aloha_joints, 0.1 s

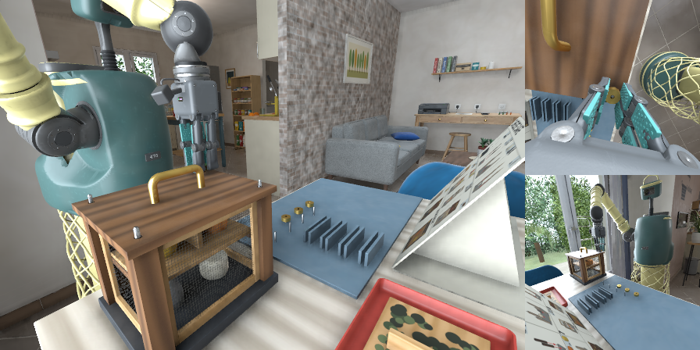R joints 158 25 24 118 -39 -56 146, 616 -190 214, 0 -1 -100, -96 28 0, 20. Torso joints 490. Base. Camera 970 -546 328, -49 82 -29, 86 50 -3
[2.756, 0.441, 0.410, 2.066, -0.676, -0.975, 2.544, 0.18, 0.490, 0.000, 0.000, 0.000]

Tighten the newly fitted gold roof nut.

[2.755, 0.446, 0.413, 2.066, -0.681, -0.977, 2.529, 0.29, 0.490, 0.000, 0.000, 0.000]
